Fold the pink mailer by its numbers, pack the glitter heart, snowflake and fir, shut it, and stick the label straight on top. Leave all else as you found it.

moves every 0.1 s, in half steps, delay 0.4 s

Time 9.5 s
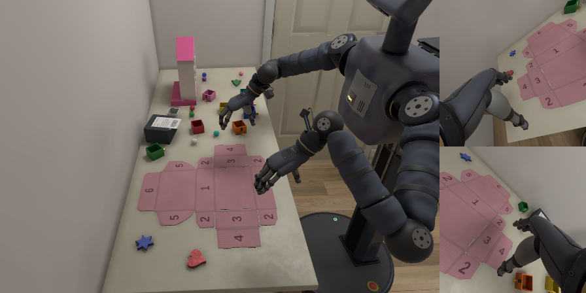C539 R513677502500600500401500483096t515488623i521606624m504606625r487607622l472604602e554657581 L538665412500600500599500517096t515512623i521394624m504394625r487393622l472396602e601655356

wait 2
R499502496502496499500
R499506490504488499500e500510492
R499508484506480500500e500518487
R498512480506472500500e503524482
R497514476508466500500e506530477
R496516472509460502500e506534473
R495520468509454503500e508536470
R494524466509452503500e510540465
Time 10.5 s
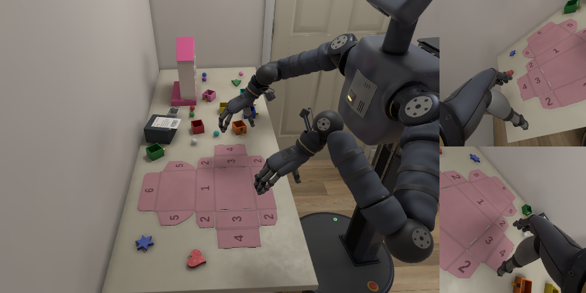C539 R512678500500600503404501473096t515488623i521606624m504606625r487607622l472604602e554658579 L538665412500600500599500517096t515512623i521394624m504394625r487393622l472396602e601655356

R491524465510450505500e514542462
R491526465509448508500e518544461
R490526467505448511500e522544462
R491528469506450513500e523542464
R489528470505454515500e523538464
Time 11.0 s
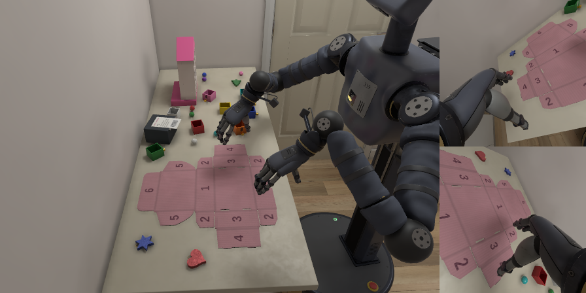C539 R510684492496599511422504437096t515488623i521606624m504606625r487607622l472604602e556667572 L538665412500600500599500517096t515512623i521394624m504394625r487393622l472396602e601655356

R489528472503458516500e525536465
R491524476502464514500e524532470
R492522481502468512500e523526472
R493520483502474512500e520522477
R496518487501480510500e518516482
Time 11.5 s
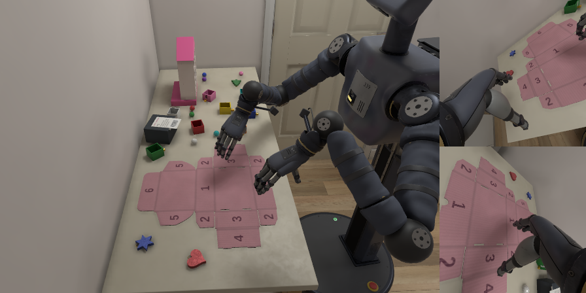C539 R507691484480597512457502410096t515488623i521606624m504606625r487607622l472604602e561679561 L538665412500600500599500517096t515512623i521394624m504394625r487393622l472396602e601655356

R497512490500486506500e511512486
R499506496499492504500e506506494
hold
hold
hold
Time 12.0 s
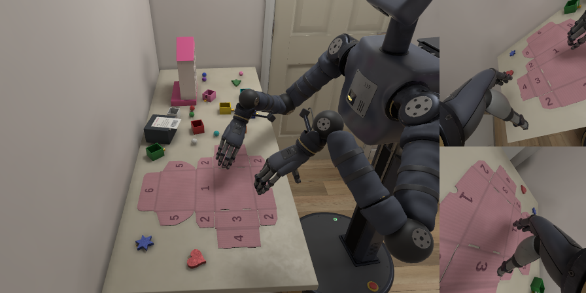C539 R504696479468594506481500402096t515488623i521606624m504606625r487607622l472604602e566685554 L538665412500600500599500517096t515512623i521394624m504394625r487393622l472396602e601655356

hold
Li499500500m500507500r500502500
Li497500500m500533494r500520501l501508504
Li496500500m501555473r501552487l503537506
Li496500500m502549457r502561457l507561486
Li497500500m502525462r502539448l506551460
Lm501507480r502512463l504524457
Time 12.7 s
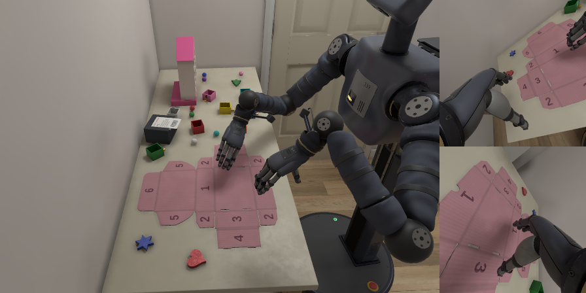C539 R504697478466594505483500401096t515488623i521606624m504606625r487607622l472604602e567686553 L538665412500600500599500517096t515512623i520394624m504399625r488395622l472396602e601655356

Lm500502493r501501489l500503475
Lm500501495r500500498l500500492
Lr500500498
Ri499500500m500493500r500499500 Lr500500496l500500496
Ri497500500m500467494r500480501l501492504 Lr500500498l501500498
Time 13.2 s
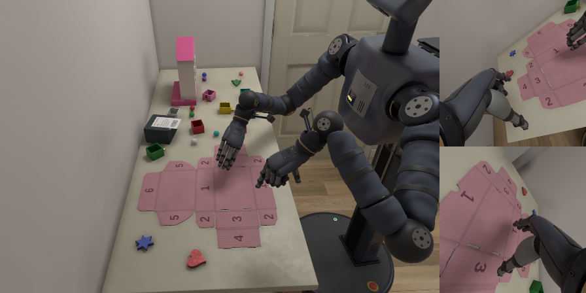C539 R504697478466594505483500401096t515488623i521606624m504606625r487607622l472604602e567686553 L538665412500600500599500517071t515512623i515396624m506456579r490460569l479462567e601655356

Ri495500500m501445473r501448487l503463506 Lr500500499l501500498
R500500500m502451457r502438457l507439486 Ll500500499
Ri497500500m502475462r502461448l506449460
Rm501493480r502488463l504476457
Rm500498493r501499488l500497472
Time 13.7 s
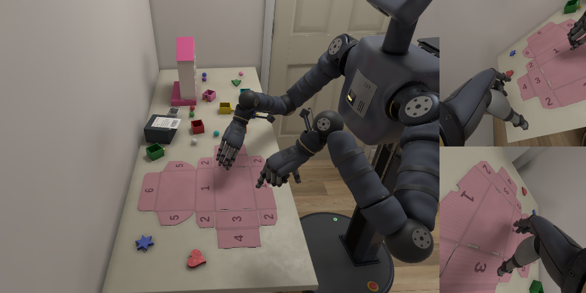C539 R504697478466594505483500401090t515488623i519606624m504582622r488592623l473598605e567686553 L538665412500600500599500517071t515512623i515396624m506457575r490460567l479461561e601655356

Rm500499495r500500498l500500492
R499500498t500504501i500492501r500500497l500500496 L501502502t500496501i500504501
R502502491t500512501i500484500 L500514515500502500500t500488501i500512501
R501506483t500513501i500485496 L502528529501506502500t500488501i500512500
R501510477t500511498i500486487 L503540537501508502500t500489499i500508498
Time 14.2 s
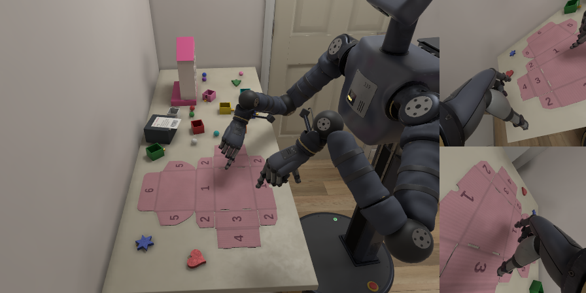C539 R504697478466594505483500401071t515488623i515605624m506544578r490540569l479539562e567686553 L538665412500600500599500517071t515512623i515396624m506457575r490460566l479461560e601655356

R501512477t500510493i501489484 L502544541499510502500t500490493i500510487
R502512479t500512485i500496492 L502544541499510504500t500488486i500512483
R502514480t501510488i500501500 L503544543501510504500t501487491i500507496m500500499r500500499
R502518480t500508500i501492496m500500498r500501498l500501499 L503546543501510502500t500485496i501511499m500500497r500500498l500499498
R501520483t499499501i500498497m500500499r500501500 L501546544499510502500t500498494i500500495m500499500r500499500l500499500
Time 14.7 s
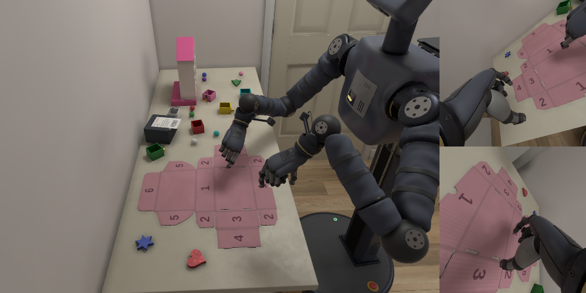C539 R504698474466594505483500401044t515504623i515582616m506543575r490540566l478539560e567686551 L538672418499600500599501513048t515497624i515411624m506457575r490460566l479461560e601658358

R502520485t499501498i500499500 L502546541499510504500t500494496i501507495m500500499r500499499l501500499
R502520485t500500493i500504500m500500501r500500501l501500501 L501546539501510504500t501486495i502514495m500500497r500500497l501500498
R502520487 L502546541501510504500t500501497i500499497m500500501r500500501l500500501
R502522491 L502546541501510504500t500509498i499490498
R500522494 L501548539501510502500
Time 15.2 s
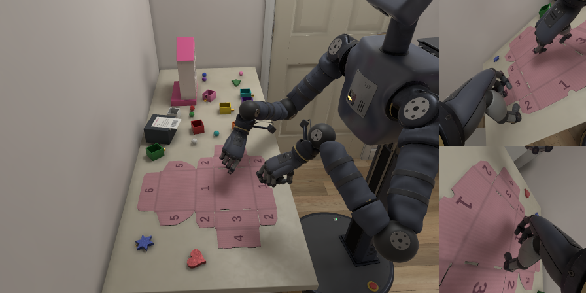C539 R504703469466594506483500401030t516515614i516576608m506543573r490541566l478539559e567688547 L539684429496600500600504503024t516480610i516425610m506456573r490460565l478461559e600666363

R501520496 L501548539499510502500t500506500
R501518496 L503548537499510502500
R501516496 L502546535501508502500
R501514498 L502544533501506502500e505516515
R499514498 L502542529501506502500
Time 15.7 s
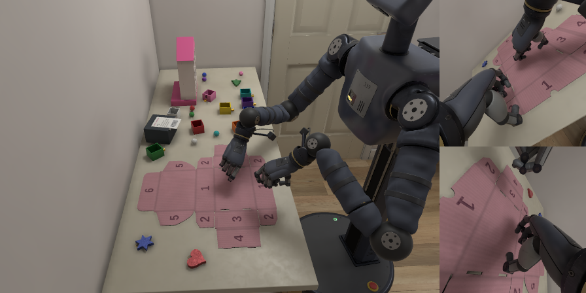C539 R505708467466594506483500401030t516516608i516579608m506543574r490540566l479539560e569689546 L539697440494600501600506494029t516483607i516422607m506456574r490459566l478461560e602673368

R500514500 L502538520
R500514500 L500532515
R500516500 L500518506
R500518500 L501506502
R500518500
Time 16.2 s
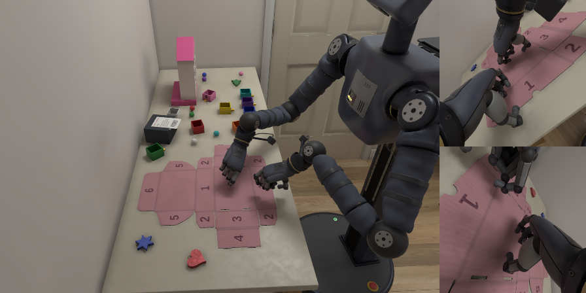C539 R505713466466594505483500401030t516516608i516579608m506543574r490540566l479539560e570690545 L540709449492600501599508487030t516484607i516422607m506456574r490459566l478461560e604678373

R500518500
R501524502
R500530500
R498532501i500499500
Rt502499500
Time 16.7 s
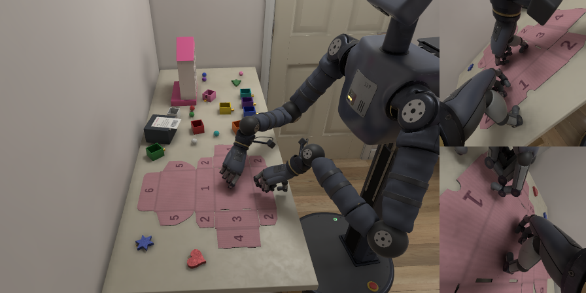C539 R505716466466594505483499401030t515516607i516579607m506543574r490540566l479539560e572690545 L540712450492600501599508487030t516484607i516422607m506456574r490459566l478461560e605680375

hold
Rt503498501i500499501
hold
Ri500499501
Ri500499501
Rt504498500
L493502498
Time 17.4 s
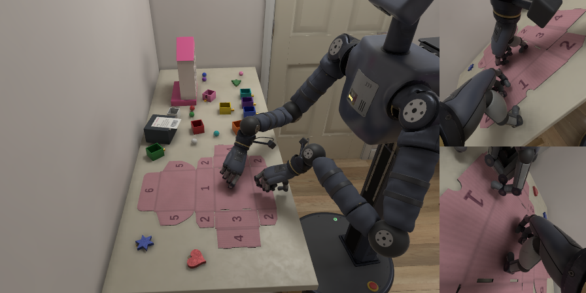C539 R505716466465594505483499401030t515516607i516579607m506543574r490540566l479539560e572690545 L540712450491600501599509487030t516484607i516422607m506456574r490459566l478461560e605680375

L491504497
Rt504498501 L491504497
Ri500499502
Rt505498501
hold
R499532502501500498500i500500501 L496506499
Rt505499500 L494520500
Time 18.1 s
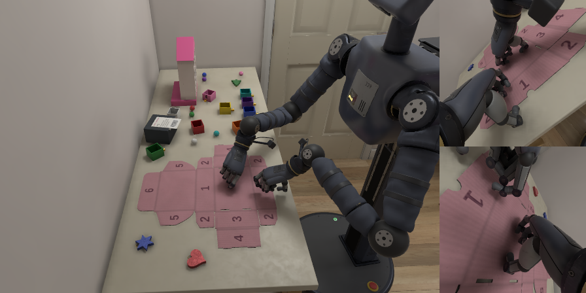C539 R505716465465594505483499401030t515515607i516578607m506543574r490540566l479539560e572690545 L540712450491600501599509487030t516484607i516422607m506456574r490459566l478461560e605680375

Ri500501501 L492534500
L487528500
Rt505499500 L481514499501500502500
L480502498502500508500
Rt506499500 L484496496502500514500
L491490497503500524500
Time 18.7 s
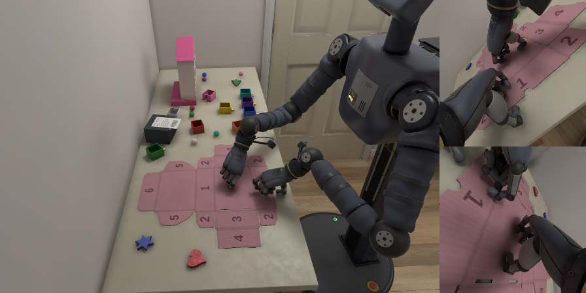C539 R505716465465594506483500401030t515515607i516578607m506543574r490540566l479539560e571690545 L539716450492600501599508487030t516484607i516422607m506456574r490459566l478461560e606681375

L493484498504500534500
Ri500501501 L495482497503500539500e542504487
R501532502 L495480497503500539500t499497499
Ri499501502 L491476498505500538500t499497498
L487470500506500534500t499496498
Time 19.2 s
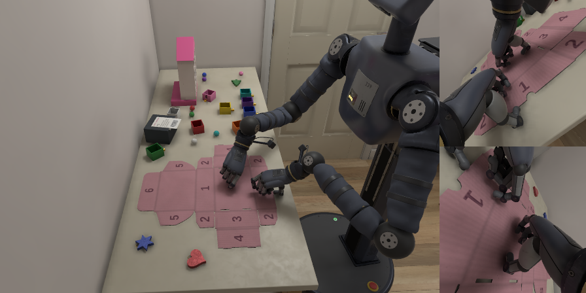C539 R505716466465594506484500401030t515515607i516578607m506543574r490540566l479539560e571690545 L536715450478598503597522487032t517486608i516422607m506456574r490459566l478461560e609682375

L480466498502500520500
L470464499
L464470498t500501500
L457476496503500495500
Rt506498501 L450486494504498486500e448486499
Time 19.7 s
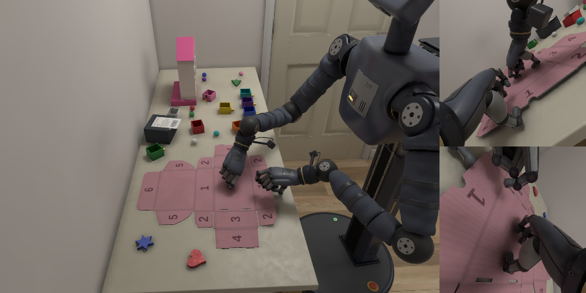C539 R504716465465594505483499401030t515516607i516578607m506543574r490540566l479539560e571690545 L535708450448585507585552489030t516484607i516422607m506456574r490459566l478461560e620683373

L444494494508496479500
L443502492513492473500
Rt507498500 L447506489519486471500
L448510488519480473500
L451516490520478475500
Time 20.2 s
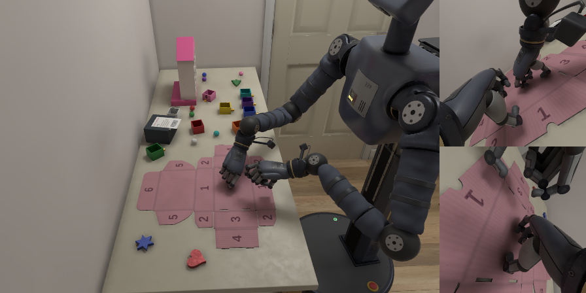C539 R504716465465594505483499401030t516516607i516578608m506543574r490540566l479539560e571690545 L525701449453588508587548490030t516484607i516422607m506456574r490459566l478461560e611681373

L455524489520476477500
L464524490516478483500
Ri500501501 L493506498501496498500
Rt507497500 L522486504487516512500
L538480507481524520500e524488468
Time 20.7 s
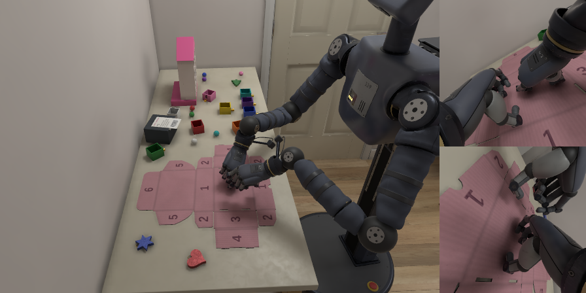C539 R504716465465594505483499401030t516516607i516578608m506543574r490540566l479539560e571690545 L512704448473595518596525511030t516484607i516422607m506456574r490459566l478461560e599680378

L540486509482522522500e529492470
L540492509482520524500e534498475
L542498508483518526500e544502480
L550502508485512527500e556508485
L554506507489506524500
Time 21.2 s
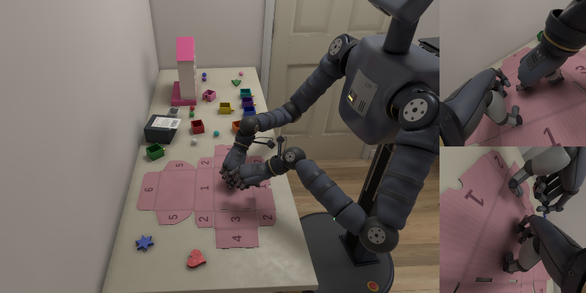C539 R504716465465594505483500401030t516516607i516578607m506543574r490540566l479539560e571690545 L515702448469594514595531504030t516484607i516422607m506456574r490459566l478461560e600680378

Rt507497501 L534504502494502514500
hold
Ri500501502
Rt506497501 L494504500
hold
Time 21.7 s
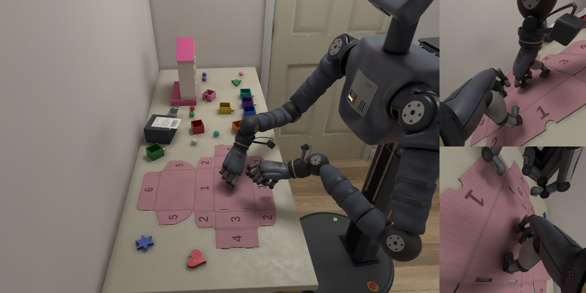C539 R504716465465594506483500401030t516516607i516578607m506543574r490540566l479539560e571690545 L528702450449586507585551489030t516484607i516422607m506456574r490459566l478461560e612681373

Rt506497501
Ri500502502
L498504501
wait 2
Rt505497501 L498504499501500498500
Ri499503501 L504512499499500484500
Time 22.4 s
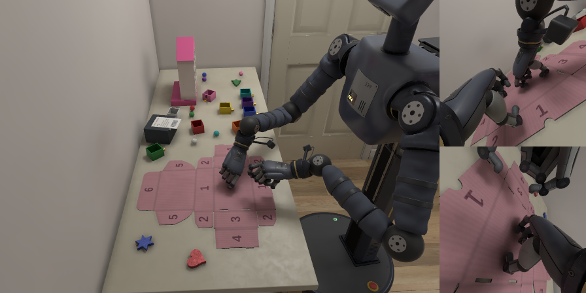C539 R504716465465594505483499401030t516515607i516578608m506543574r490540566l479539560e571690545 L529702449448585507585552489030t516484607i516422607m506456574r490459566l478461560e614682373

L512522498495502470500
L516526499495502464500
L516528499495502462500
L516528499495502462500
L516530499495502464500
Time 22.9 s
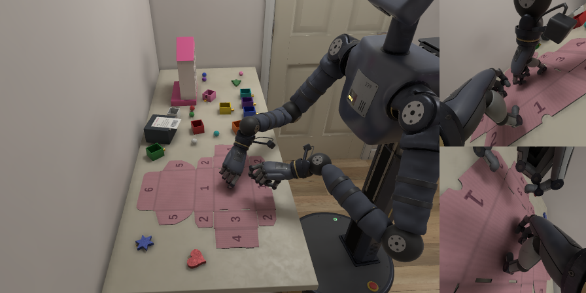C539 R504716465465594505483499401030t516515607i516578608m506543574r490540566l479539560e571690545 L530703450455589506588545488030t516484607i516422607m506456574r490459566l478461560e613681373

L515538500498500473500e484496503
L510546499499500484500
L499536498500500492500
Rt504497501i499504501 L491520498
L483508499
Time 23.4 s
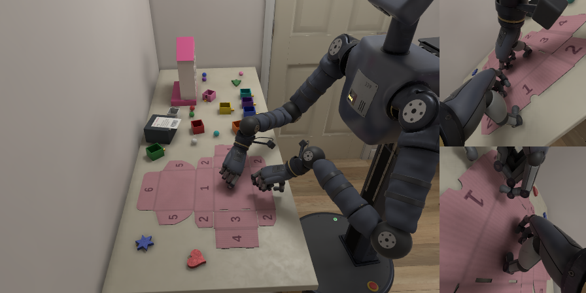C539 R504716465465594506483500401030t516515607i516578607m506543574r490540566l479539560e571690545 L537711449486599502598514485030t516484607i516422607m506456574r490459566l478461560e606680374

L479508498
hold
hold
Lt501500500
Ri500502502 L491508498
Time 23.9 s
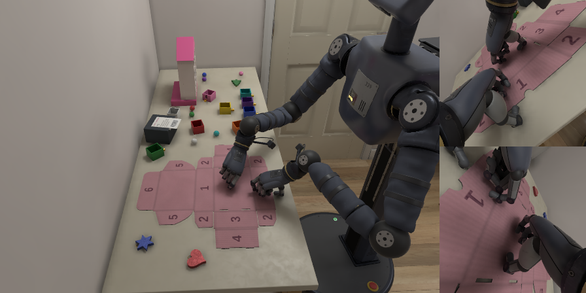C539 R505716465465594506483500401030t515516607i516579607m506543574r490540566l479539560e571690545 L537717449491600502599509485030t515484607i516422607m506456574r490459566l478461560e605680374

L491506498
L493502498500500508500
L493496498501500518500
L496492499503500522500
L496490499503500524500
L496490499503500524500
L494490500503500524500t499498499
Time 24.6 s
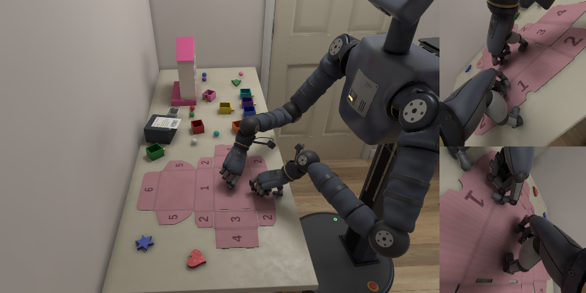C539 R505716465465594505483499401031t515515607i516579608m506543574r490540566l479539560e571690545 L536716449488599502598512485031t516486607i516422607m506456574r490459566l478461560e605680375

L494488500505500524500t499497499
L493488498504500522500
L491492498502500514500t499496498
hold
Rt505498501 Lt499496498
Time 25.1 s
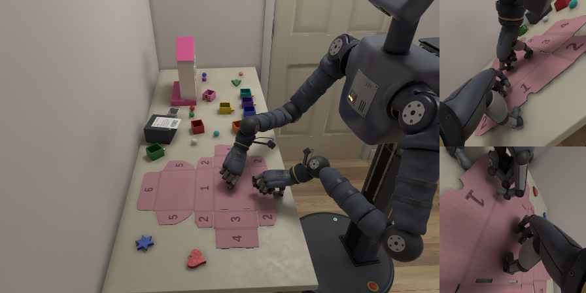C539 R505716465465594505483499401031t515515607i516579608m506543574r490540566l479539560e571690545 L536714449468595505593532486032t516487608i516422607m506456574r490459566l478461560e613681373

Lt499496498
L489498499499500504500t499495498
R501538504 L487492498501500516500
R501542504 L487484498504500528500e525504499
L485478498504500526500t499496497e518502499
Ri500501501 L479474500503500518500e502502501
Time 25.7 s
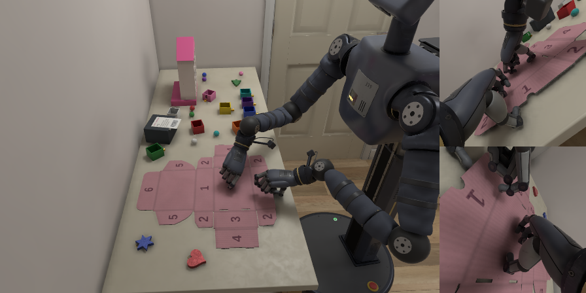C539 R505716465465594505483499401030t515515607i516579608m506543574r490540566l479539560e571690545 L536712449461592506591540486032t516486608i516422607m506456574r490459566l478461560e617682372

L470470499
L468474499499500498500t500501500
R504542505i500500502 L466476498498500494500t501503501
Rt506497502 L460480498500500492500t501504501
L453488496504498484500
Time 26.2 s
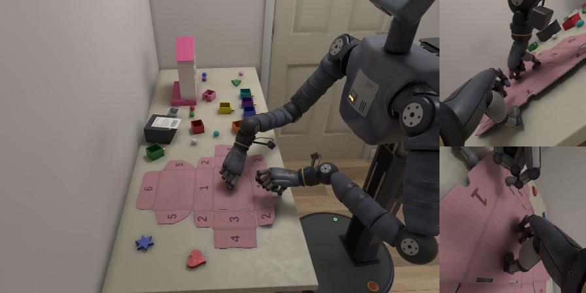C539 R504716465464593505483499401030t515516607i516579608m506543574r490540566l479539560e571690545 L534707449446584508583555487028t515482606i516422607m506456574r490459566l478461560e621682372

Rt506496502 L446496495508496477500
Ri500499502 L446502493513492473500
L447506491517486472500e450490513
L448512488519480473500e455494518
L448516488520478475500
